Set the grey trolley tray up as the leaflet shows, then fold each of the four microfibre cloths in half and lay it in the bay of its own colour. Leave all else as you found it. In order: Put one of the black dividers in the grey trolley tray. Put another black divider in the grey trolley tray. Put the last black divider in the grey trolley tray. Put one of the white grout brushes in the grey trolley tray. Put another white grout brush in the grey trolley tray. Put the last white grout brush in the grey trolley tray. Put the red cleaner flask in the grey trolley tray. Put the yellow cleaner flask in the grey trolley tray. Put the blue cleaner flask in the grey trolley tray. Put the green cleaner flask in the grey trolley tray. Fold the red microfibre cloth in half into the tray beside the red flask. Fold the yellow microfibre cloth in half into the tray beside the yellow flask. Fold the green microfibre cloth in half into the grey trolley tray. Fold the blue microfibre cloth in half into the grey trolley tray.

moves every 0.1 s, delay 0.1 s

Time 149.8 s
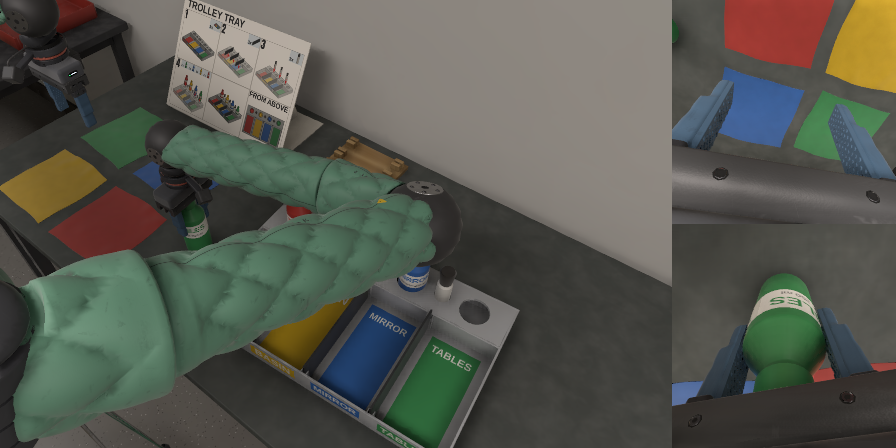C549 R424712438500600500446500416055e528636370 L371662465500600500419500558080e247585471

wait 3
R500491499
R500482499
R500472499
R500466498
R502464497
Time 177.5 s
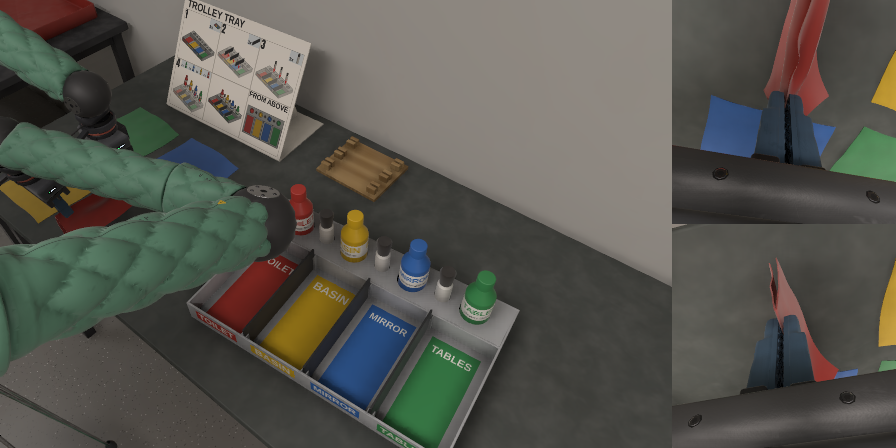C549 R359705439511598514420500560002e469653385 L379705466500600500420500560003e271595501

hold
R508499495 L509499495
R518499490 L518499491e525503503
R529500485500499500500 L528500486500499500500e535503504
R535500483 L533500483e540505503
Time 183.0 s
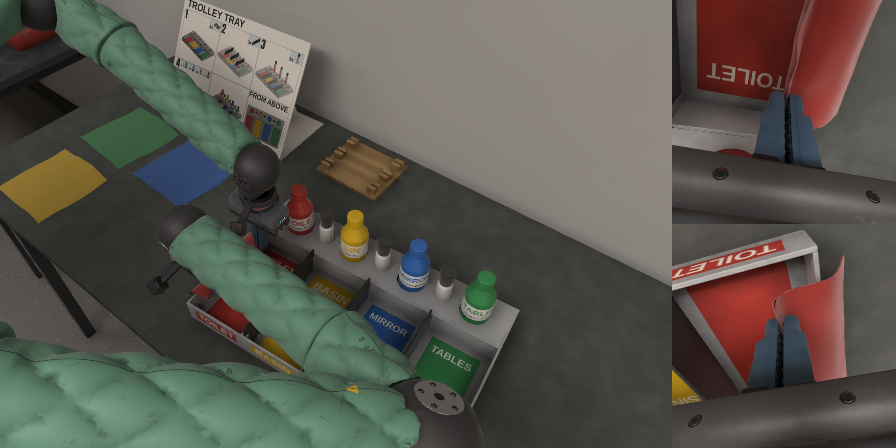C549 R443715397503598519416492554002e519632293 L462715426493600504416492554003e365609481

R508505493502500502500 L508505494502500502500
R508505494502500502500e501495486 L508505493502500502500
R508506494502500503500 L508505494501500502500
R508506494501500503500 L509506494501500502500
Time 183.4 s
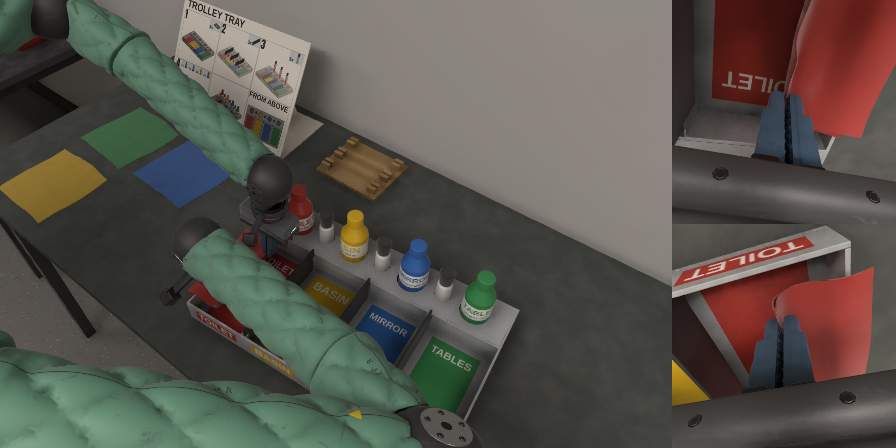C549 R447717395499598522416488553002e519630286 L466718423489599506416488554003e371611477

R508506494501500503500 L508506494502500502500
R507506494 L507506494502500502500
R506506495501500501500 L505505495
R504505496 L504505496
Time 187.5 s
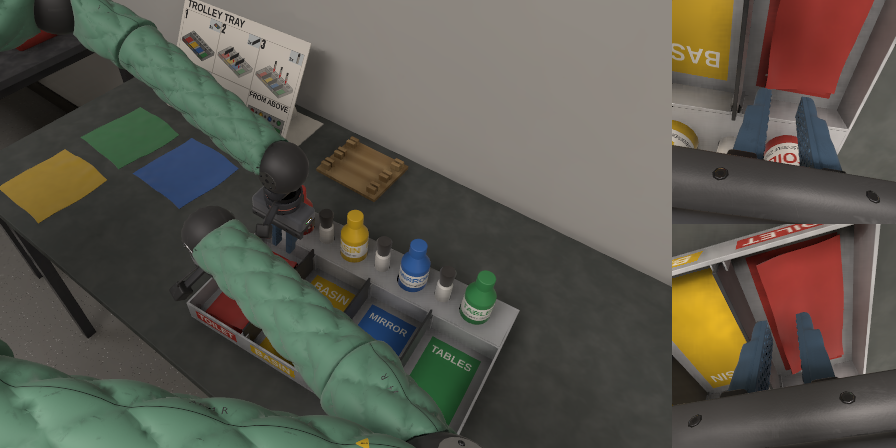C549 R454702390505598517416495554021e521621280 L473703419496600502416495554023e371605477

R497479501497500495500 L497478500497500496500e492494506
R498488499 L498488500e497499502
L499495499500500499500e501503499
Le504504497
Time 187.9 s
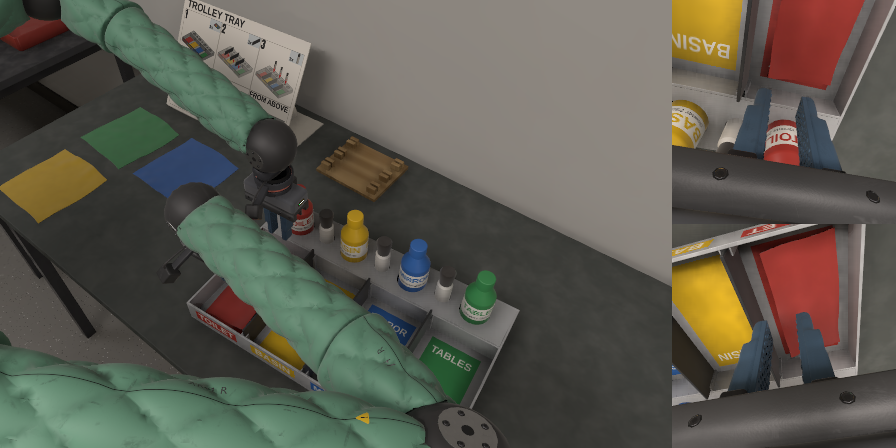C549 R454697390509598515416500554021e522619283 L472698419500600500416500554023e368603480

hold
hold
hold
R498499501
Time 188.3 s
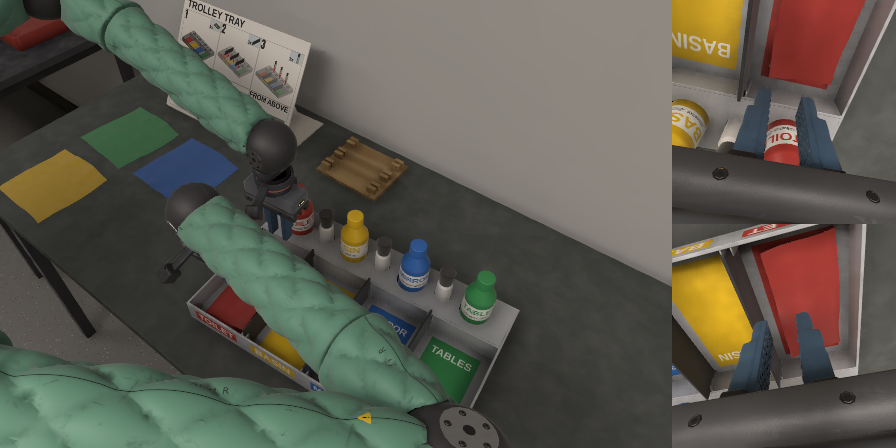C549 R454697390509598515416500554021e522619284 L472697419500600500416500554023e368602480

L498498501
R498499500
hold
hold
hold
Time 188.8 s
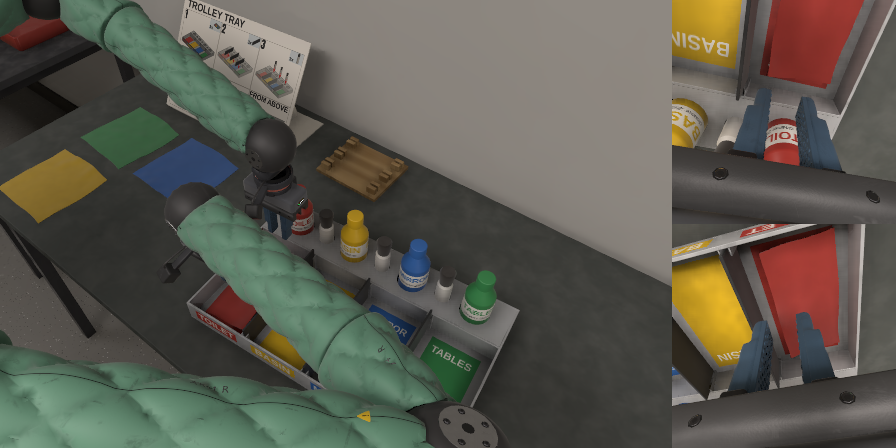C549 R453697391509598515416500554021e522619284 L472697420500600500416500554023e368602480

R488498506500500500523 L488499505500500500522
R477499512e499508530 L477499511
R465500520e499511543 L466499519
R459500524500501499500e496514552 L460500523499501500500
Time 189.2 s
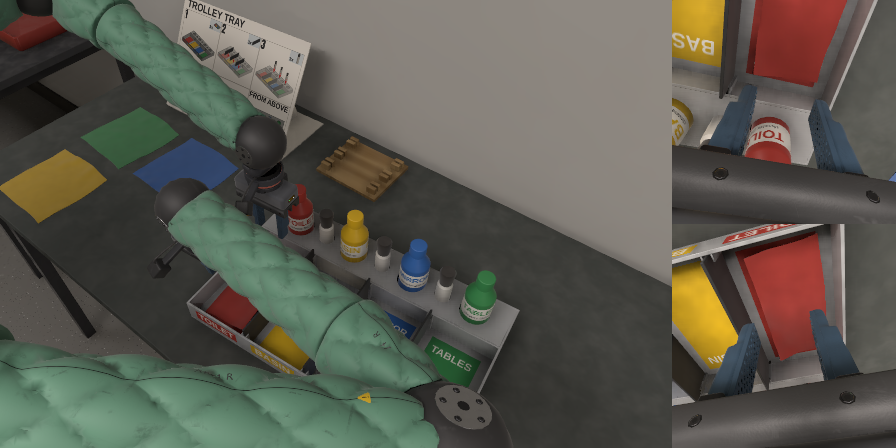C549 R446697395509598515416500554044e521622295 L464698424500600500416500554045e360602485

R454500525e492517557 L456500525
R454500524500501500500e489518556 L455500525500501500500
R454500524500501500500e487517556 L456499524e461497517
R455500525500501500500e484517556 L456500524500501500500e460497516
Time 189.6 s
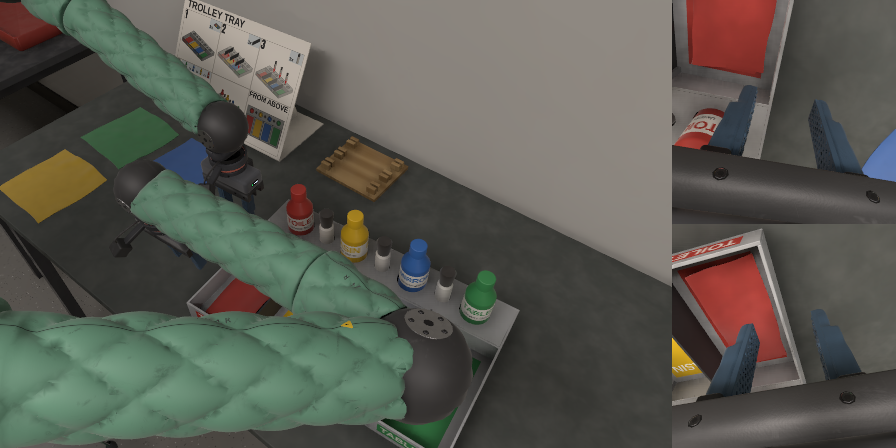C549 R427698406510598514417500555044e517629319 L446698435500600500416500555045e343599493

R455500525500501500500e481516555 L456500524e459498514
R455500525e478516553 L455500525500501501500e457499513
R455500525500501500500e476515551 L456499524e458499511
R455500525e474514550 L456500524500501500500e457500511
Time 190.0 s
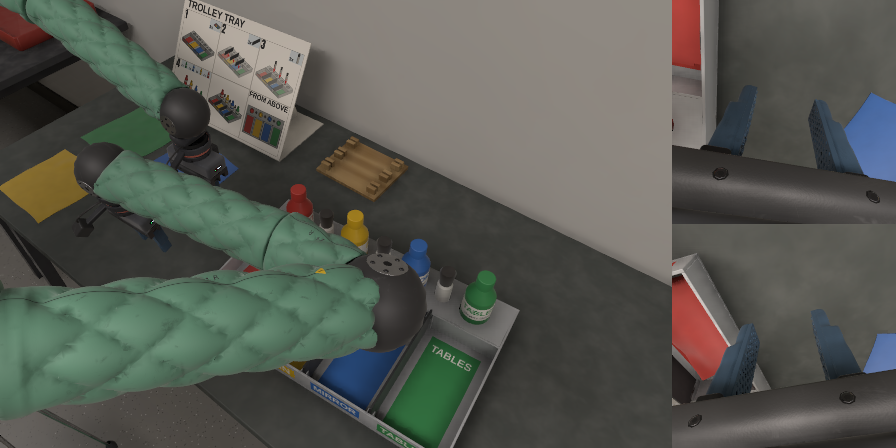C549 R408698417510598514417501556044e508636342 L428698445500600500417500556045e324597499

R455500525501501500500e472514548 L456501524500501500500e455500508
R456500525501501500500e470513546 L457500525e455499507
R456500524e469512543 L457500524500501501500e455499505
R455500524500501500500e466511543 L456500524e454499503
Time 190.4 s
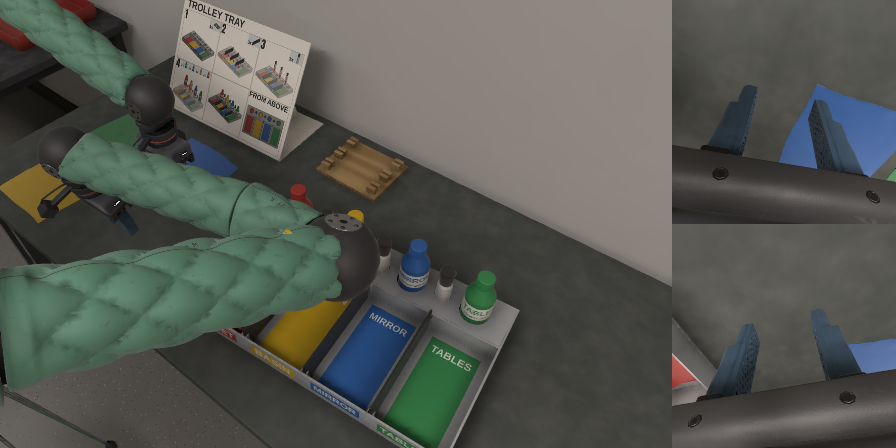C549 R389699428511598514418501557044e495641363 L409699456500600499418500557045e302595502

R457500523e466510539 L458500523500501500500e455499501
R456500524e465510538 L458500523e454499500
R456500524501501501500e464509536 L457500524501501500500e454499498
R457500524e463508533 L458499523e455500496
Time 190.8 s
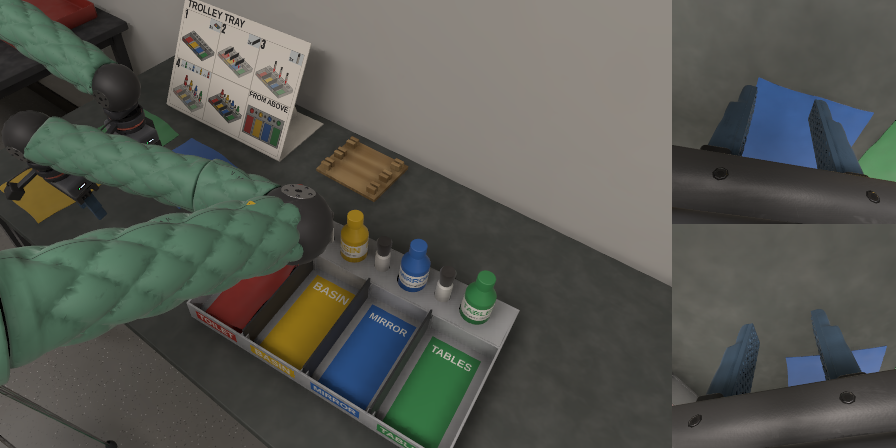C549 R371699438511598514419501559044e479645380 L391700466501600500419501558045e281594502

R457500524500501500500e461507533 L457499523500501501500e454500494
R457500523500501500500e460506531 L457500523e455500492
R456500524e458506530 L457500524500501500500e454500490
R456499524501501500500e458504528 L458499524501501500500e456500489
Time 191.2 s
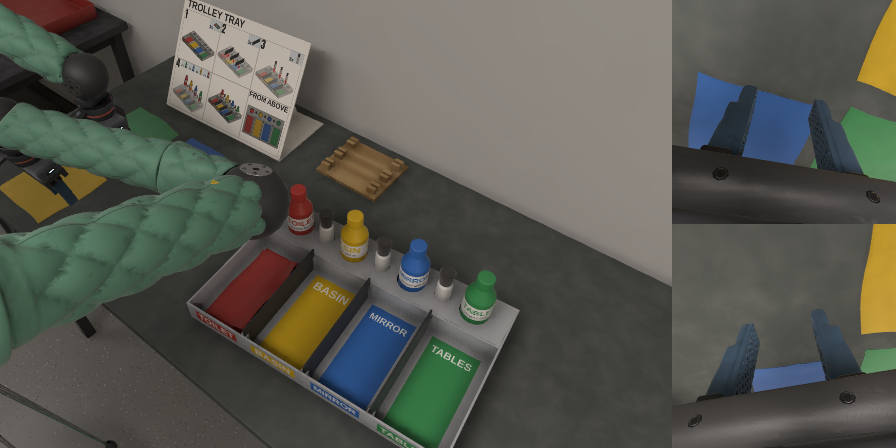C549 R352700449511599513420501560044e462647393 L373700477500600499420501560045e260593499

R457500524e457504526 L458500523e457501487
R457500524501501500500e456502525 L457500523500501501500e457501486
R457500523 L458500523e459502485
R457499523 L458500524500501500500e459502482
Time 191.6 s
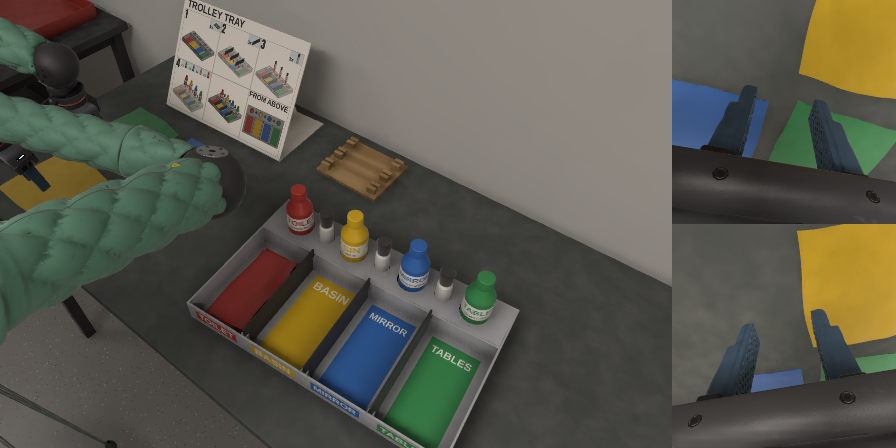C549 R334701460511598513421501561044e444648404 L355701487500600499420500561045e241593492

R461501522501501501500 L462501522e466502484
R466503520 L466503519501501500500e473503487
R473508517 L474508516
R477513515 L477514514
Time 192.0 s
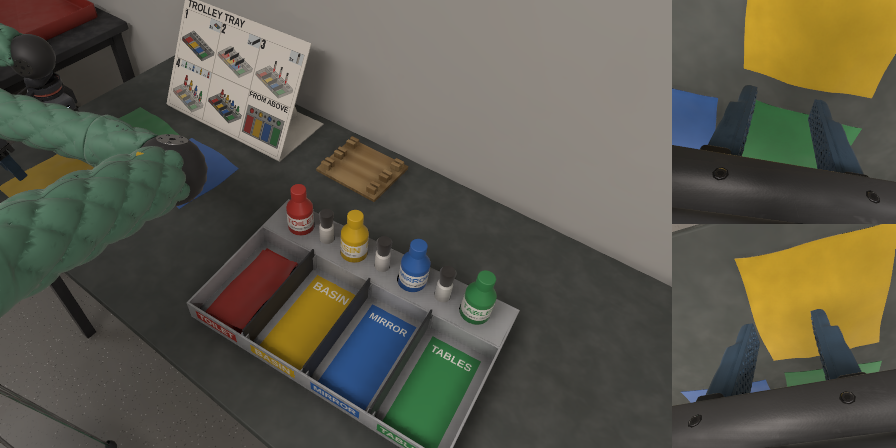C549 R319703469511598514421500562044e428649410 L340703496501600500421501562045e227594485

R483515511500500500500 L484515510500500501500
R488512507 L488511508
R494506503 L494506503
R498501500
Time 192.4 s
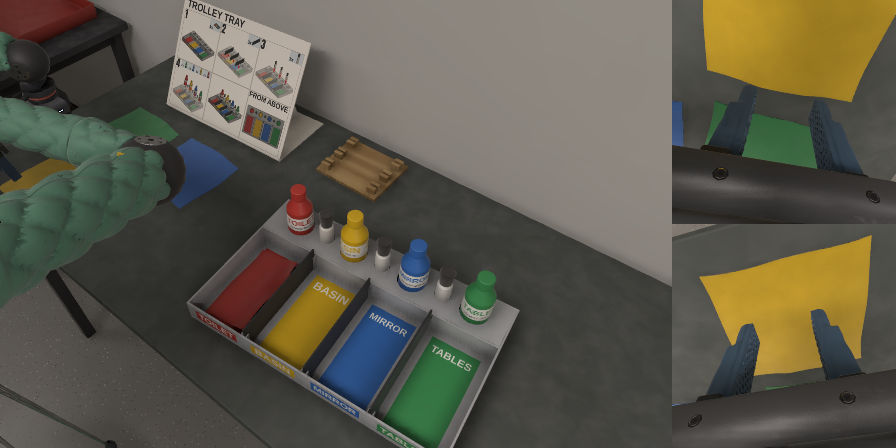C549 R313709473511598513421501562044e421651411 L335709500500600499421500562045e224596484

hold
hold
hold
hold
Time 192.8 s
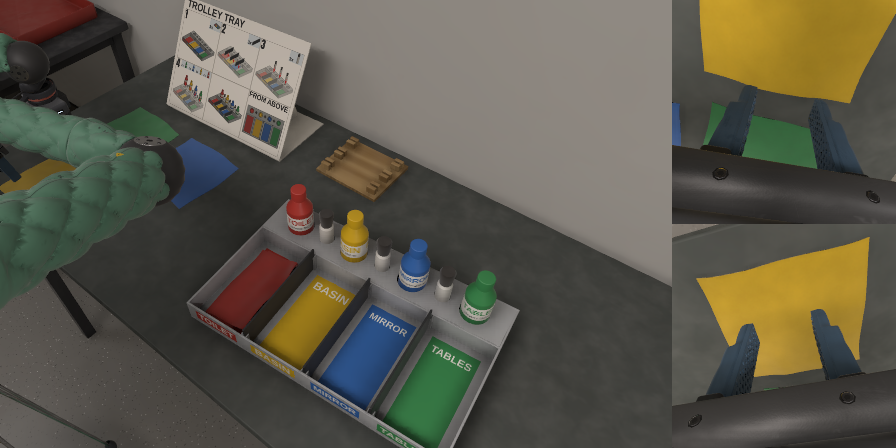C549 R313709473511598513421500562044e421651411 L335709500500600500421500562045e224596484

L501498498
R502498497 L502498497
hold
hold
hold
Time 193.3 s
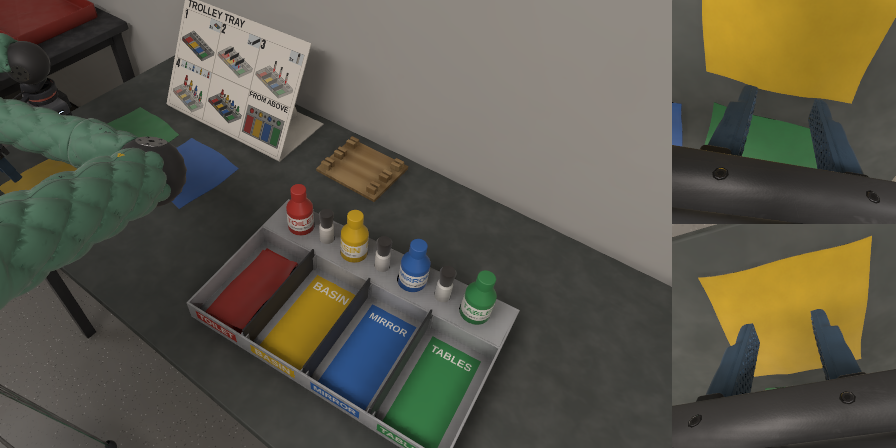C549 R314708473511598513421500562044e422651411 L335709500500600500421500562045e224596484

hold
R500505499 L500505499
R500512499 L500512499
R500520500 L500520499
R500525500e492509498 L500525500e514506508
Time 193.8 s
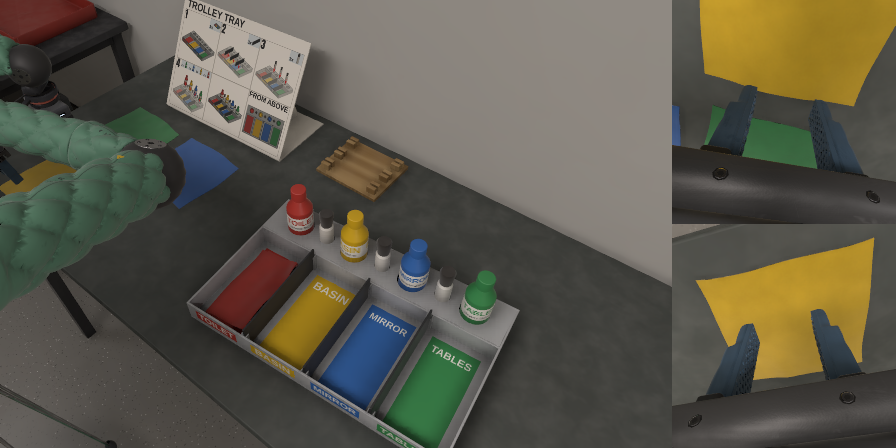C549 R314712473511598514421500562044e421653410 L335712500500600500421500562045e226597485

R500528499e491510497 L500527500
R500527500e491511496 L500526500
R500523499e491511496 L499523499e509516504
R499518499e492509498 L499518498e504519501
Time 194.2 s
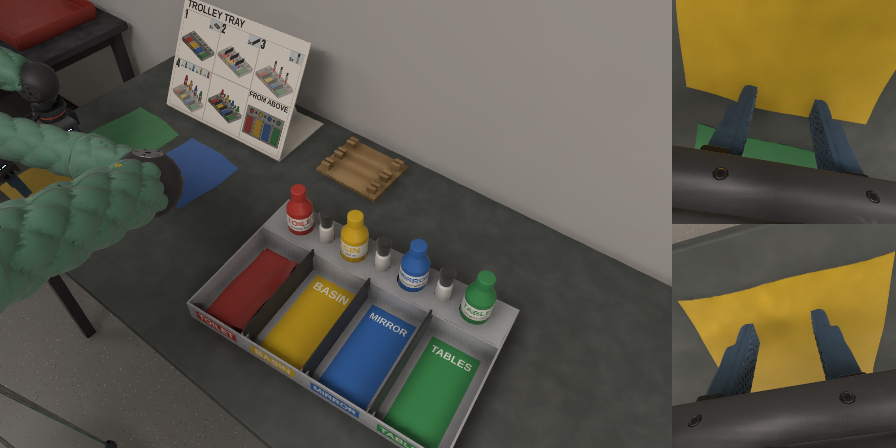C549 R314724473511598513421501562044e419657408 L335724500500600499421500562045e231601487

R499511499 L499512498e504515501
R500506499 L500506499
R501502499 L501502499
R501501498 L501501498
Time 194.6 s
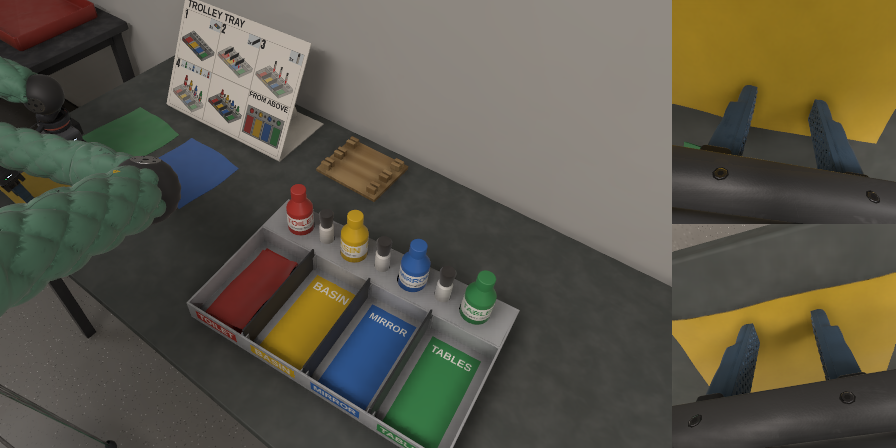C549 R313729474511598513421500562044e419659408 L335729500500600500421500562045e231604487

R501501499
hold
hold
R501501498500501500497 L500499499500501500497
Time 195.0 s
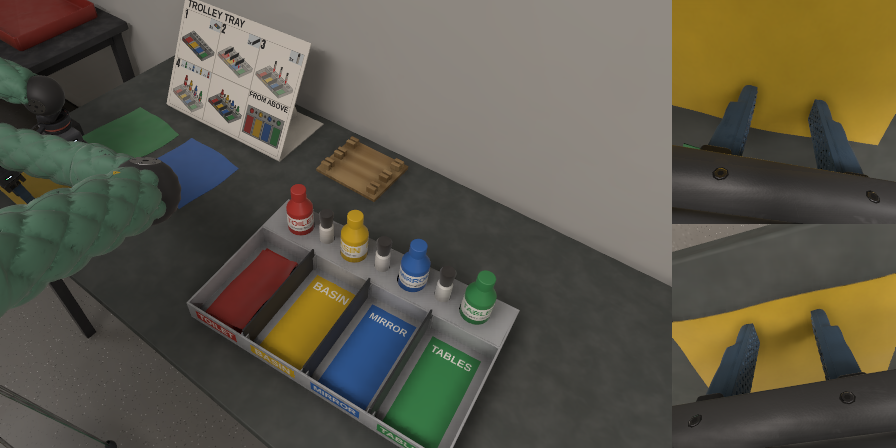C549 R313729474511598514421500562044e418659408 L335730500500600500421500562044e231604487

R501501498500501500496
hold
R500501499500500499497 L500499498500500500497
hold
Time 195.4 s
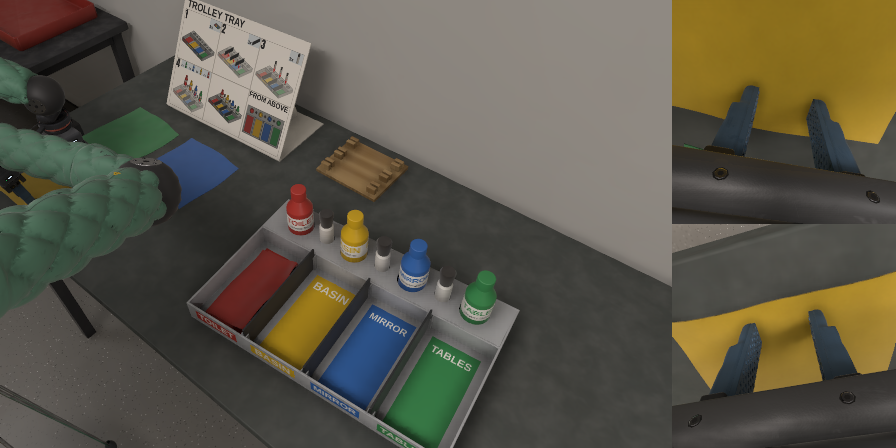C549 R313729473511598513422500562038e418659408 L335730500500600500422500562039e231604487

R501501499500500500497 L500499499500500500497
hold
R501501498500500500497 L500499499500500500497
hold
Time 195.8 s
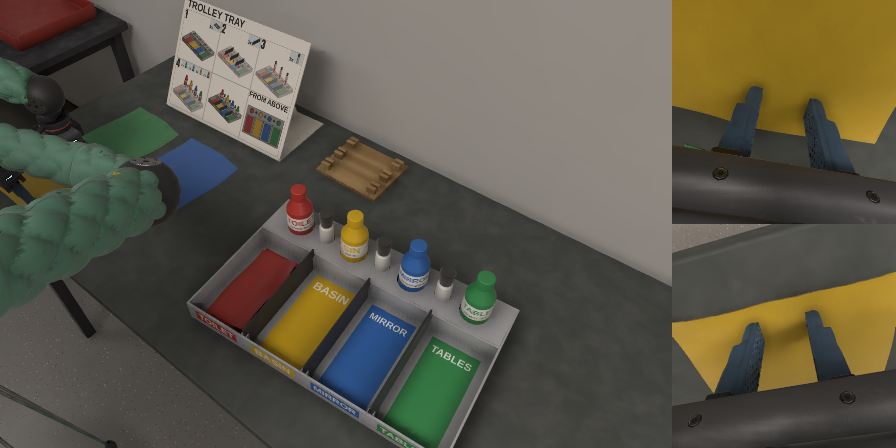C549 R313729474511599513422500562033e418659408 L335730500500600500422500562033e231604487

R501501499500500499497 L500499498500500500497
hold
R501501499500500500497 L500499499500500500497
hold
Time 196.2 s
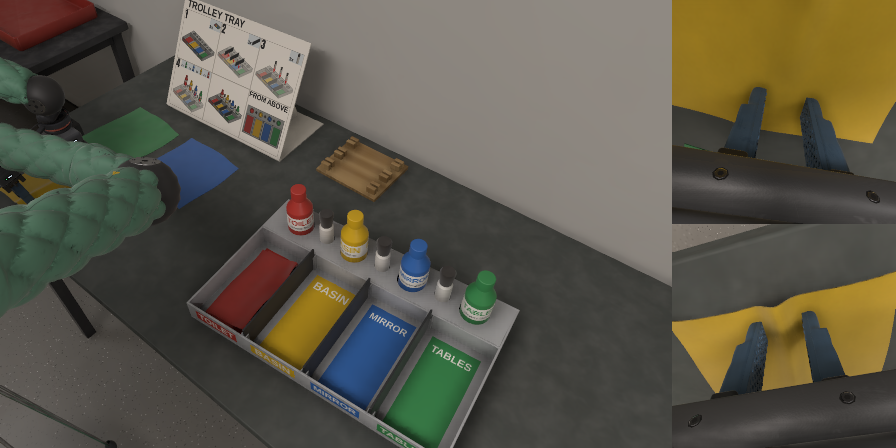C549 R313729474511598513422500562028e418659408 L335730500500600500422500562028e231604487

R501501498500500500497 L500499499500500500497
hold
R501501498500500499497 L500500498500500500497
hold
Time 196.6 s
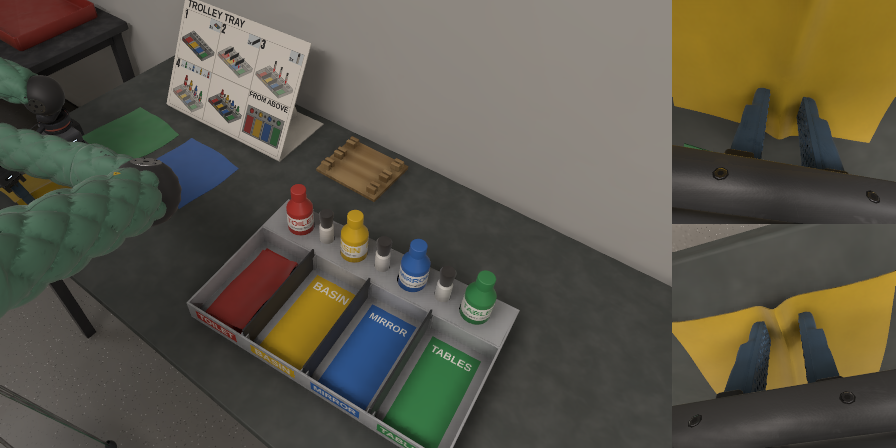C549 R313729474511598514422500562023e418659408 L335730500500600500422500562022e231604487

R501501499500500499497 L500499498500500500497
R501501498500500500500
R501501498500500500497 L500500499500500500497
hold
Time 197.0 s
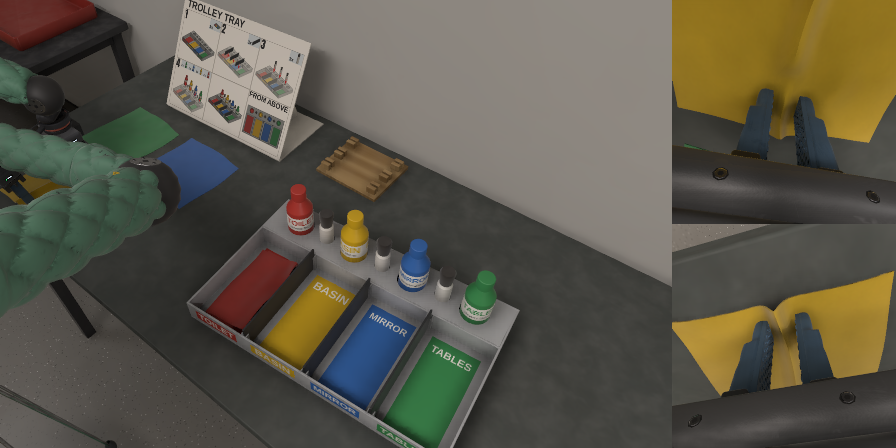C549 R313729474511598514422500562018e419659408 L335730500500600499422500562017e231604487

R501501499500500499497 L500499499500500500497
hold
R501501498500500500497 L500500499500500500497
hold
